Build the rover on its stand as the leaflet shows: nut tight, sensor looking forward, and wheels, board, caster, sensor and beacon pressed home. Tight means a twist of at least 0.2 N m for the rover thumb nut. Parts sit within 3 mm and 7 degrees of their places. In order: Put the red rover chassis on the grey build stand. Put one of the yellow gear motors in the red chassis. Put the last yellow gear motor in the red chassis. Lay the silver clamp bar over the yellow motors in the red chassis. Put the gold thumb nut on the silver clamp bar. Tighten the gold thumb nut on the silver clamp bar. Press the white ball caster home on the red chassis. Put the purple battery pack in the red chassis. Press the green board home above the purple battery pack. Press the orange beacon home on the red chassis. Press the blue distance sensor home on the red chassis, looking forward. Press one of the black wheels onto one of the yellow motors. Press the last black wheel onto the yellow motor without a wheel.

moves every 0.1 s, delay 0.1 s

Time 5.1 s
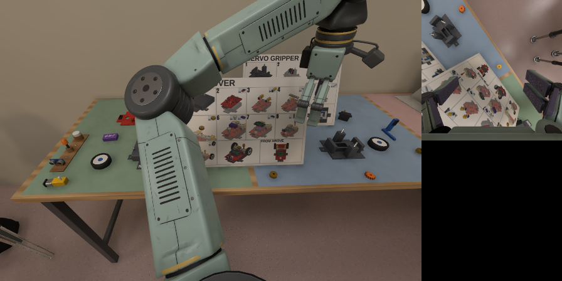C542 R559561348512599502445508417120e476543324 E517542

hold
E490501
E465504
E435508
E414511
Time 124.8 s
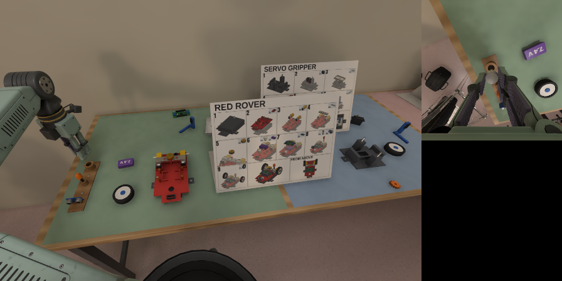C545 R387617355495600504598506480024e408564265 E492545

R525483493515497513500
R532485490518496514500e497494451
R539488488518495513500
R548490486517495509500
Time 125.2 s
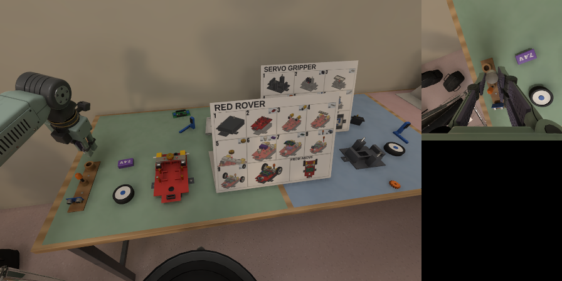C545 R400610352473593527595530491024e407561245 E492545

R553493484513495503500
R556496482508495497500
R557499482504495493500
R558502482501494492500
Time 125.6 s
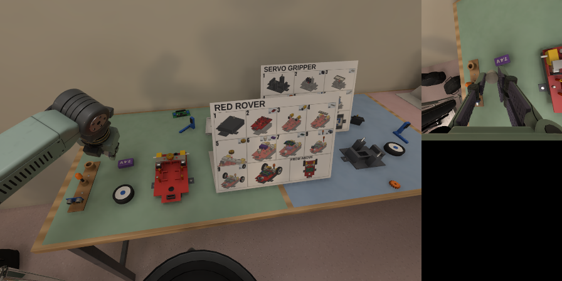C545 R424608344471588538595530503024e408559237 E492545

R558505482499494491500
R559508482494494488500
R556511481487494485500
R554517481479494483500
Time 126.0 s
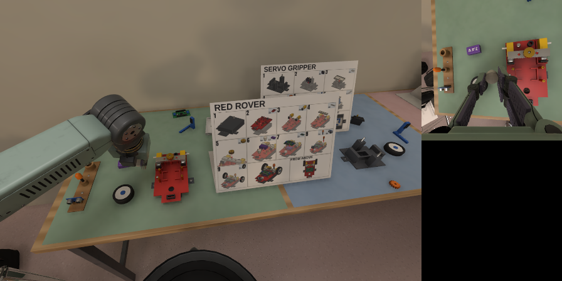C545 R449611336483594529598515510024e408557244 E492545

R551521483475494484500
R538524487478496488500
R522524492485498493500
R510515496492499496500
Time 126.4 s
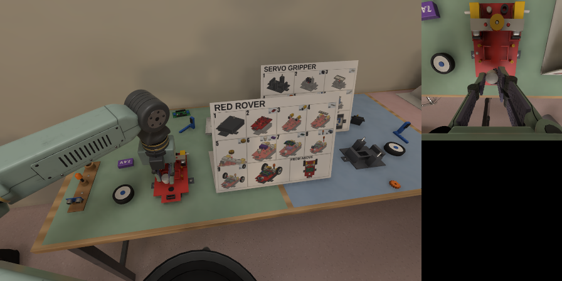C545 R465621330499600499599501515024e409559260 E492545

R504505499
hold
hold
R499505501
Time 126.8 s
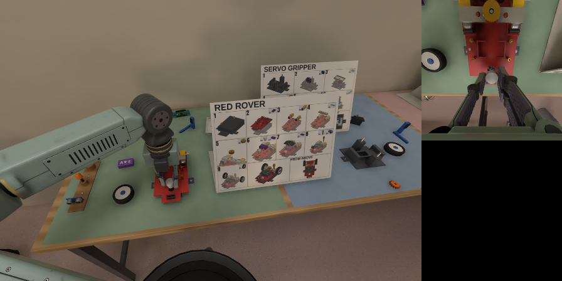C545 R466622330500600497599500515024e409559262 E492545

R498509500
R499510500500501500500
R500509500
R500510500
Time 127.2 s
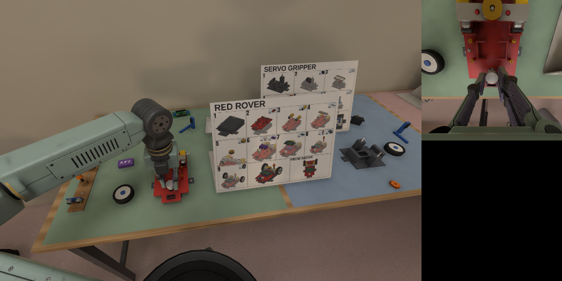C545 R466626330500600497599500514024e408561262 E492545

R500511500
R500512500
R500511500
R500507500
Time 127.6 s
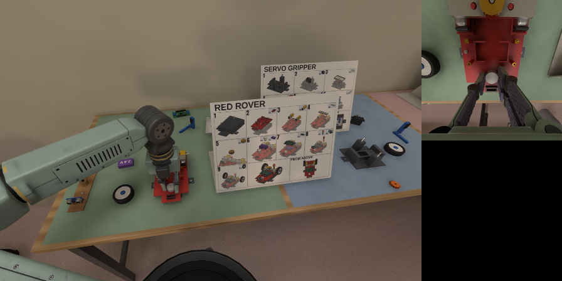C545 R465631330500600497599500514024e408563262 E492545

hold
R500501500
R500498500e499503500
R500497500
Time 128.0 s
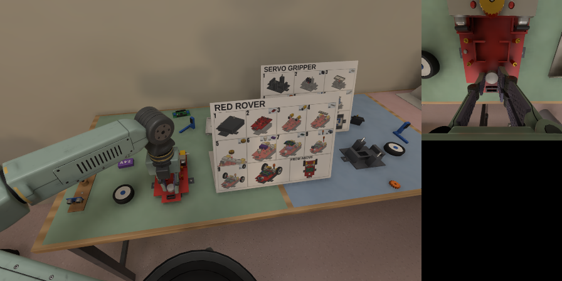C545 R465630330500600497599500514024e408564262 E492545

hold
hold
hold
R500501500
R500503500500500500515
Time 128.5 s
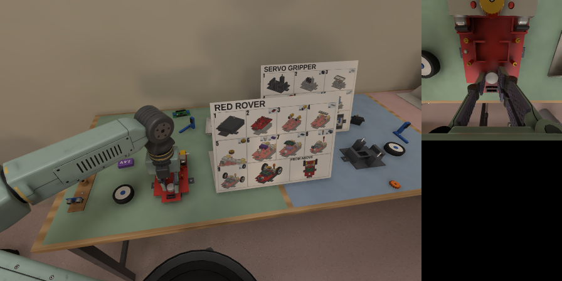C545 R465630330500600497599500514024e408564262 E492545

R500502500500500500511
R500501500
hold
hold
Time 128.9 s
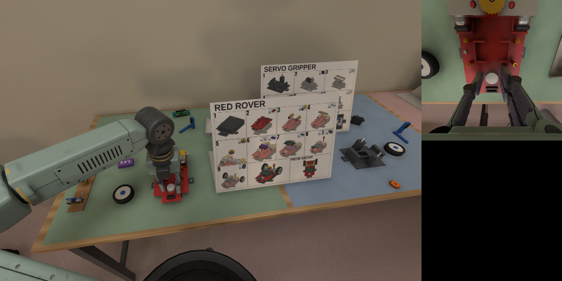C545 R465631330500600497599501514035e408564262 E492545

hold
R499487501501501500500
R496475503504503501509
R488472508512510506500
R480476514520517510500
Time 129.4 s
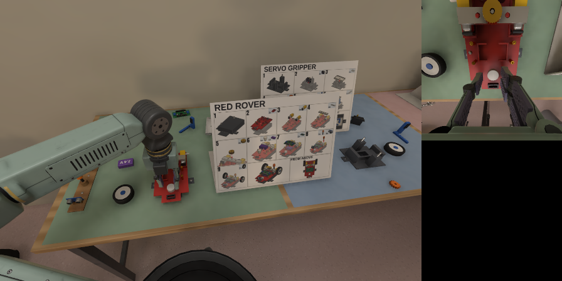C545 R463623332496600505600503507042e408560258 E492545

R475481518521520513500
R472486519519522515500
R468490521513525517500
R465493523506526518500
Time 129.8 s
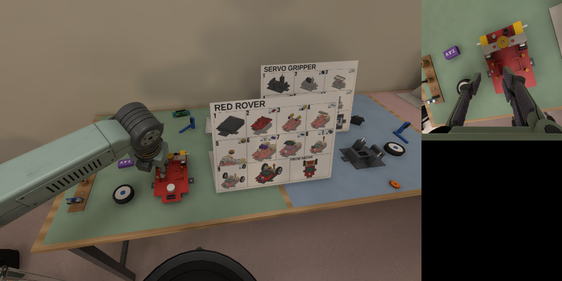C545 R451616340483592535594526477044e407561246 E492545

R463496524500527517500
R462499525495529516500
R462503524492528515500
R463506523490528513500
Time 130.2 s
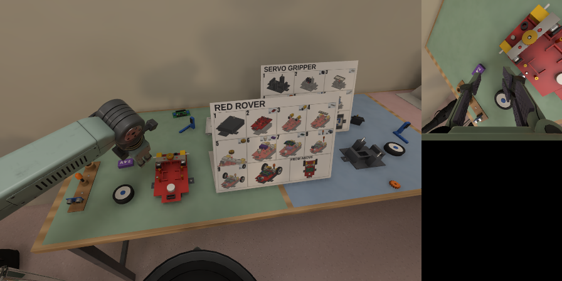C545 R434616350477589539568543440044e408559246 E492545

R466508521485527506500
R470511518479524500500
R474515516477522495500
R478519514477520491500
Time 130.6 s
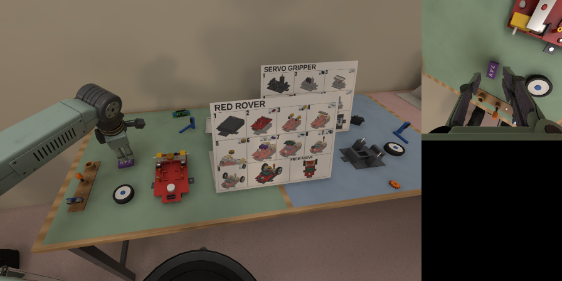C545 R421620359487597519538523410044e408559259 E492545

R484523510482515491500
R490524506487510493500
R495516502494505496500
hold
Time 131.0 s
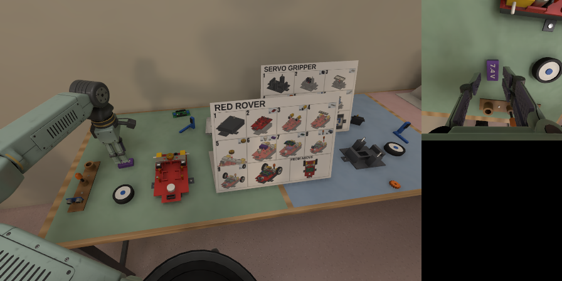C545 R416629362500600500524500403044e410565271 E492545

R500500500500500501500
hold
R500502500
R500511499500499500500
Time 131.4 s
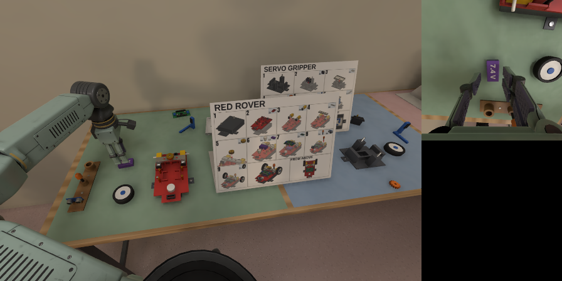C545 R416630362500600500524500403044e410565271 E492545

R501519498500498500500
R501518499
R500512499
R500507500
